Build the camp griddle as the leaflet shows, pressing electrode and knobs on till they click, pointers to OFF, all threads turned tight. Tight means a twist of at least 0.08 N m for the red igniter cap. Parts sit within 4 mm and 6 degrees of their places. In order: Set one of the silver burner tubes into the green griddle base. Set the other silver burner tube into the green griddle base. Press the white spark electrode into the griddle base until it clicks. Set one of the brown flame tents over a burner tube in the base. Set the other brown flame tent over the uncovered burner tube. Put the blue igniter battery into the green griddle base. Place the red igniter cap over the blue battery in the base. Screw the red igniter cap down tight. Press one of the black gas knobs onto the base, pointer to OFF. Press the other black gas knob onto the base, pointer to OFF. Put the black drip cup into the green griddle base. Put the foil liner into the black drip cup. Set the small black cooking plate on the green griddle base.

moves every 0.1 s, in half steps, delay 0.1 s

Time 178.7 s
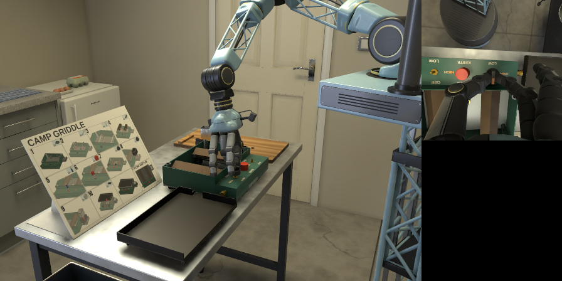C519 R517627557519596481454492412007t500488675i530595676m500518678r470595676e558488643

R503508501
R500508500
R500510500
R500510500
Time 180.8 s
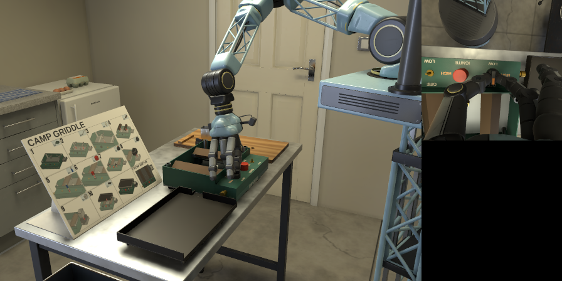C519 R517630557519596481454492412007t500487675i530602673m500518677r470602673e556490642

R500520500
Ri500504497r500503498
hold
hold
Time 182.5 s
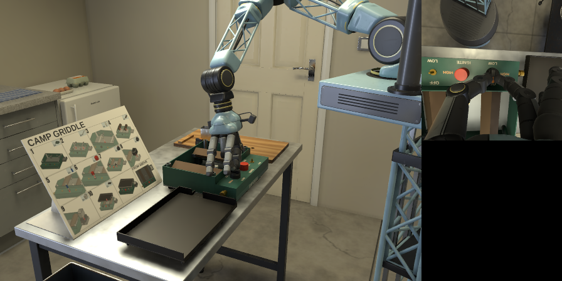C519 R517628557520596482454493412001t500490676i530621660m500514677r470621660e557488641

Rt500490501i500502498m500504501
Rt500490500m500505501r500501499
Rt500493500
R500498500
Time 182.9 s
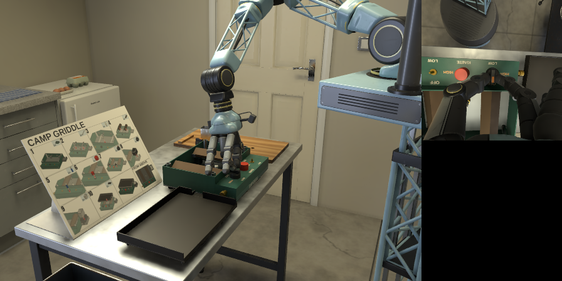C519 R517628557520596482454493412010t500483676i530624657m500516678r470624658e557488641

R500494500
R500488500
R502478499
R500470500
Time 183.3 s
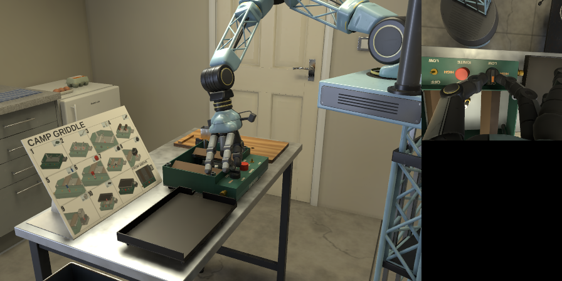C519 R517627557520596482454493412015t500480676i530625657m500518678r470625657e557487641

R500468500
R500472500
R501482502
hold
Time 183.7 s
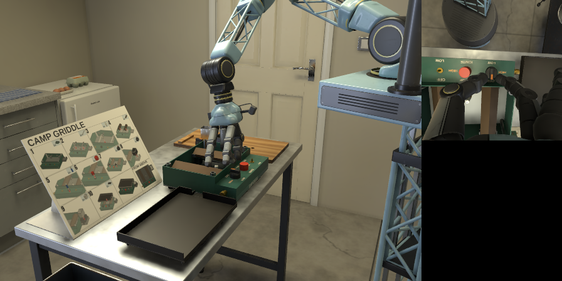C519 R517620557519596482454493412015t500480676i530625657m500518678r470625657e560482641

hold
hold
R498494501
R497488507e509498507
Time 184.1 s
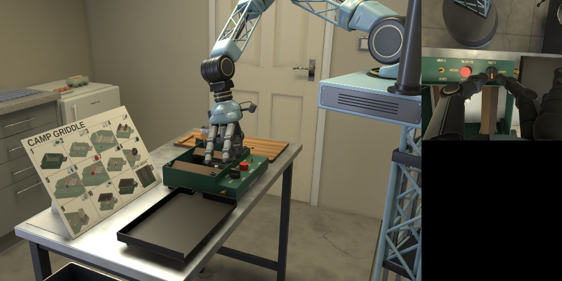C519 R517619557520596482454493412015t500480676i530625657m500518678r470625657e560482641

R494482525501500502500e520492514
R487480545502502503500t500501500m500499500e529488518
R478482572504502502500e539486526
R473490591505502504500e540494528
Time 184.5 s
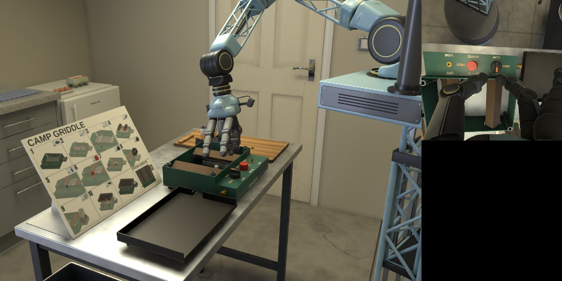C519 R515615564518597483453493412015t500480676i530625657m500518678r470625657e564480644

R467496608506502506500e545496532
R464498615506502506500e542500531
R465502617508504505500e538504529
R465506617508504505500e534506526
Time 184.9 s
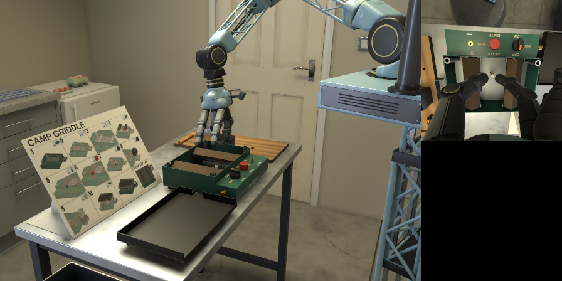C519 R508614588514598486452495412014t500480676i530625657m500517678r470625657e574479650

R465508617506502506500e530510524
R464508619507502508500e528512523
R463508618509502507500e524514521
R463510618509502507500e518518519
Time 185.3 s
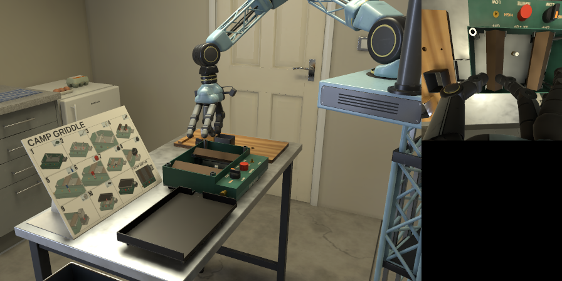C519 R501616613510599490450496413014t500480676i530625657m500517678r470625657e581482656

R464514615507502508500e516522519
R465516617507504508500e513526518
R465516617509504507500e508530516
R463518613509502507500
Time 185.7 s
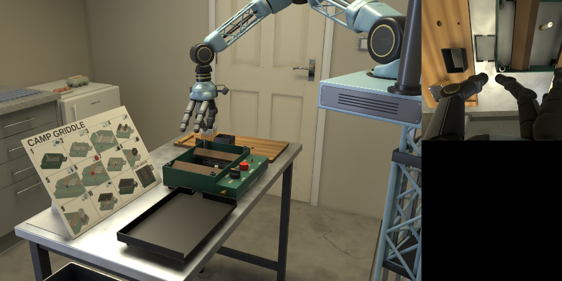C519 R493619639506600494448498414014t500480676i530625657m500517678r470625657e585487661

R466524607507502508500
R470526597506502506500
R476528580506502506500e496536509
R479528559e496538509
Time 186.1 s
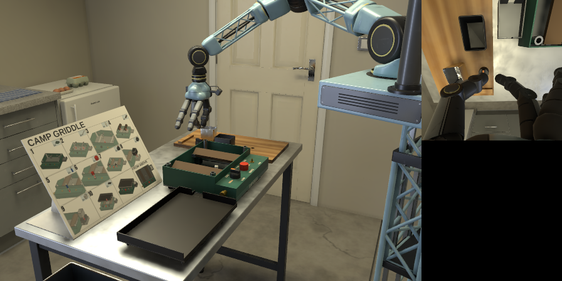C519 R487624661502600498447499415014t500480676i530625657m500517678r470625657e585495663

R488522535504502502500
R493514516
R498506504
R498502501501500502500
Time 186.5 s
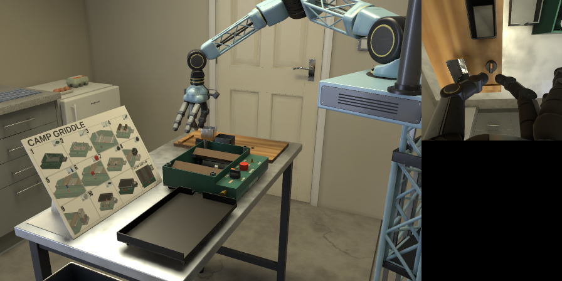C519 R484628668501600500447500415014t500480676i530625657m500517678r470625657e584501665

hold
hold
R502508499500496500500
R503518498500494500500
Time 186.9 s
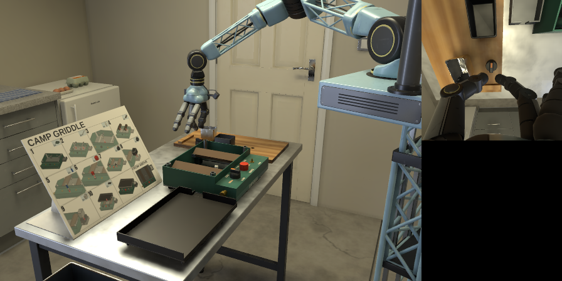C519 R484628668500600500447500415014t500480676i530625657m500517678r470625657e584501665

R503534498500494500500
R502546499
R502548499501496502500
R500542500501498502500e495528503
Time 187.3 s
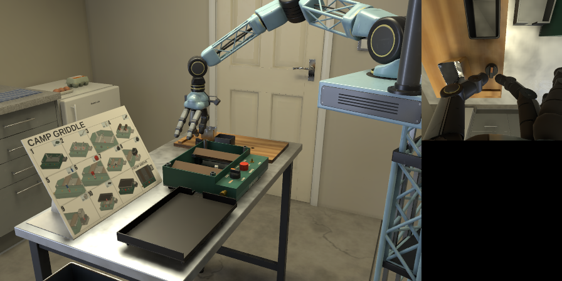C519 R485636668500600500450500413014t500480676i530625657m500517678r470625657e583505665

R502528499e495524503
R500516500
R500506500
hold
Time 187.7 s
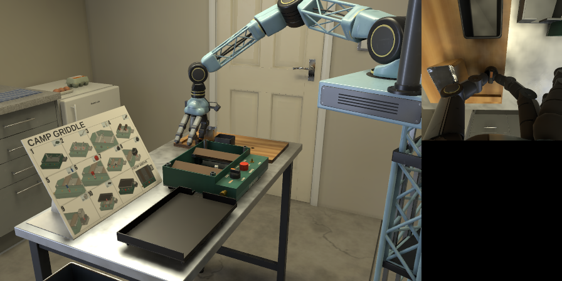C519 R485641668500600500450500413013t500480676i530625657m500517678r470625657e582509666

Rm500501501
Rm500502501
hold
R503502501502506499500
R503500501502510499500t500502500m500500501
Rt500505500m500496501
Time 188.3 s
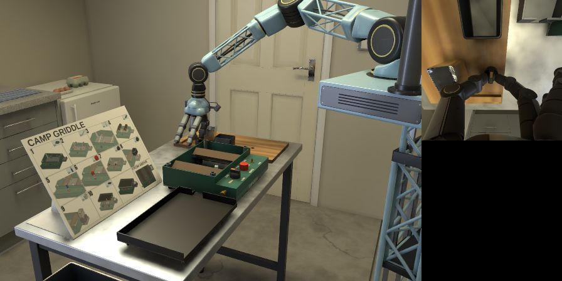C519 R485641668500600500449500414013t500480676i530625657m500517678r470625657e582509665

Rm500496500
Rt500500499m500495500
Rt500499500m500494500
Rt500503499i500500501m500497499
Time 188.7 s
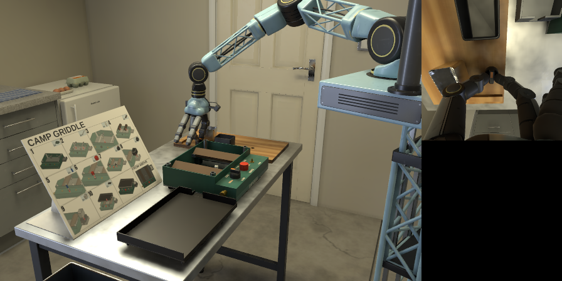C519 R485641668500600501447501415009t500483676i530625657m500515678r470625657e582508665

Rt500508498i500496504m500494498r500496504
Rt500511496i500493506m500491495r500493506
R500498500i500493506r500493506
R500488500i500492506m500489496r500492506
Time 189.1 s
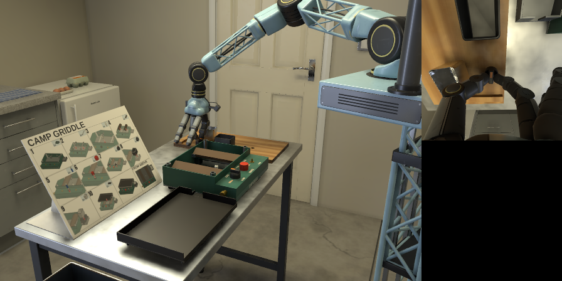C519 R485641668500600501447501415007t500483676i530622660m500513678r470622659e582508665

R500474500i500492506m500489496r500492506
R502450499t500508497i500492506r500492506
R501432497500502500500i500492505r500492505e518458499
R507426489500514500500i500492505r500492505e520452498
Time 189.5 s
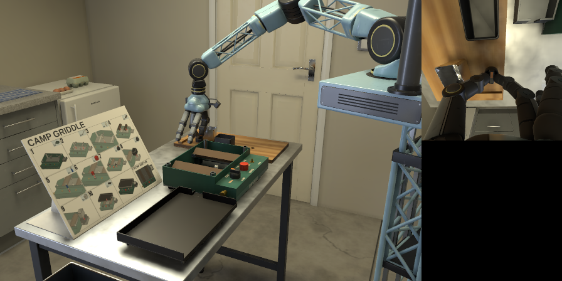C519 R485636668500600501447501415007t500484675i530612667m500514678r470612667e583504665

R516434476499526498500i500492505r500492505
R526448461499544498500i500492505r500492505
R535464446498560501500
R540478439498568501500e511436479
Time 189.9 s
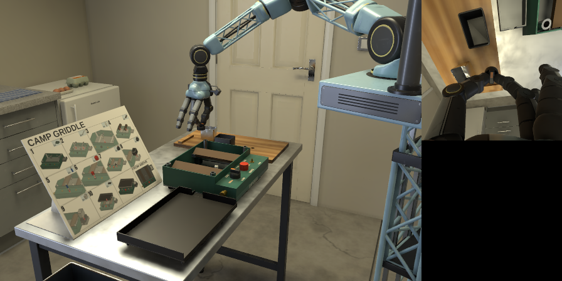C519 R488622663500600501431501427007t500484675i530603673m500514678r470603673e586492663

R543486439499568498500e504442476
R540492439499570498500e498444473
R539492437500572500500e495442468
R543492435500572500500
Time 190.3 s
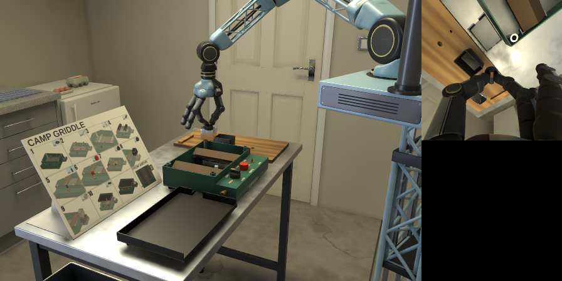C519 R497618650500600501405500470007t500484675i530600675m500514678r470600675e587478658

R544494437497570499500
R542494438497572499500
R541496436499572498500e486446453
R543496435500572500500e482450450
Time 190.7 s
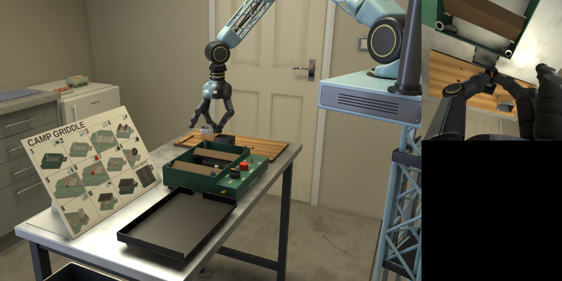C519 R505617636500600500403500523007t500484675i530600675m500514678r470600675e585465648

R543498435500572500500e479450445
R542498438499572498500
R541500436499572498500
R543500435500572500500
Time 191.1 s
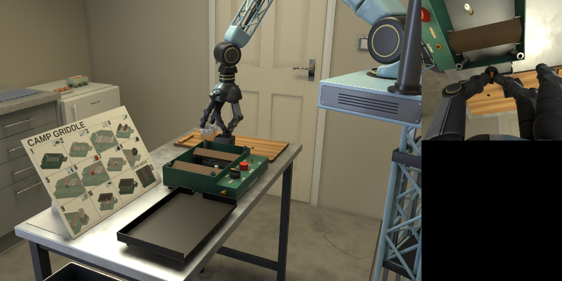C519 R514617622500600500428500570007t500484675i530600675m500514678r470600675e580453636

R544500434500574500500
R544500434500576500500
R544504434499574498500e469468421
R542506438499570498500e469476425
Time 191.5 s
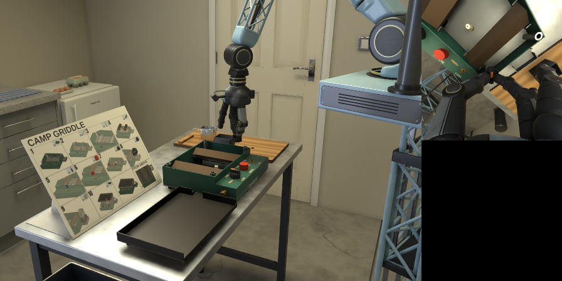C519 R523617608500600500476500597007t500484675i530600675m500514678r470600675e572443618

R540508441500566500500e467480422
R535510446500560500500e463484419
R531516451500554500500e461494423
R526522461500544500500
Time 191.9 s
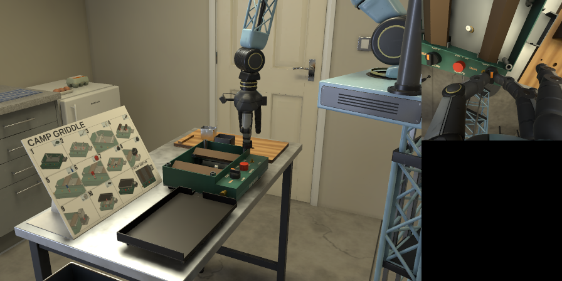C519 R531619595500600500525500597007t500484675i530600675m500514678r470600675e565439601

R516522476500526500500
R508516490499510498500
hold
hold
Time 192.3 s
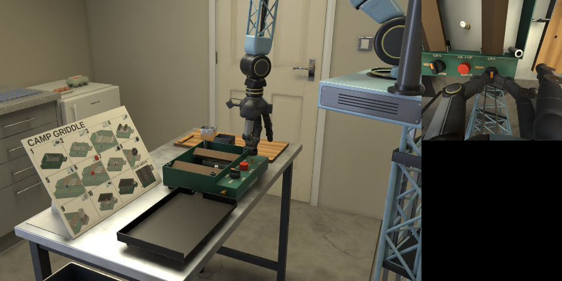C519 R535623589500600499546501589007t500484675i530600675m500514678r470600675e558440592

hold
hold
R500500500502500499500
R499504498
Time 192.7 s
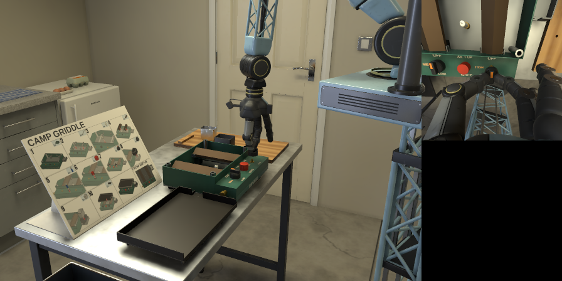C519 R535623589500600499546501589007t500484675i530600675m500514678r470600675e558441592

R497508495504500500500
R496512498
R499510498
R501510502
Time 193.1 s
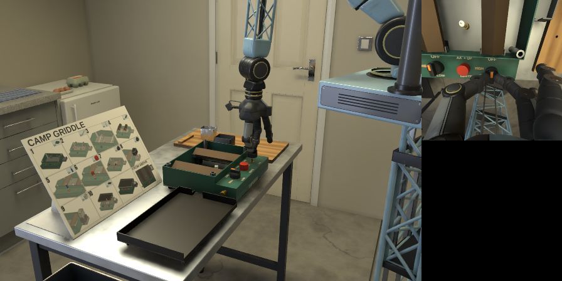C519 R534625589501600501546499589007t500484675i530600675m500514678r470600675e555442588

R501510502
R500512500m500488495
R500512500
R502510499
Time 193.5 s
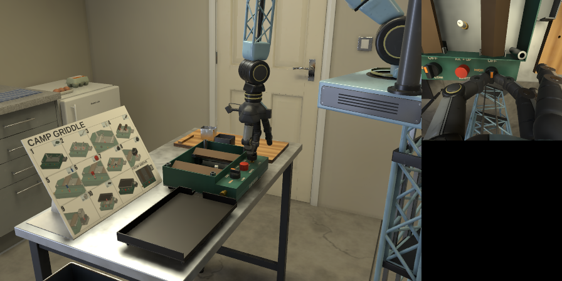C519 R534627589501600501546498589007t500484675i530600675m500514678r470600675e552444587

R502510499
R500510500
R500510500
hold
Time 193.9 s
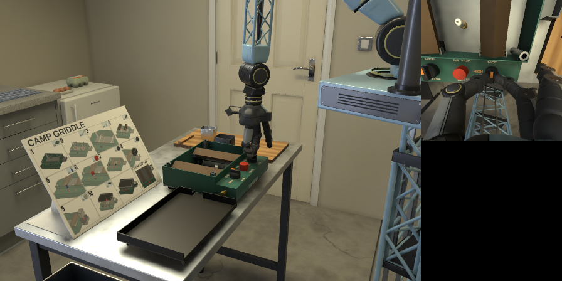C519 R534629589501600502546498589006t500484675i530600675m500514678r470600675e550446585

R500500500
hold
hold
hold
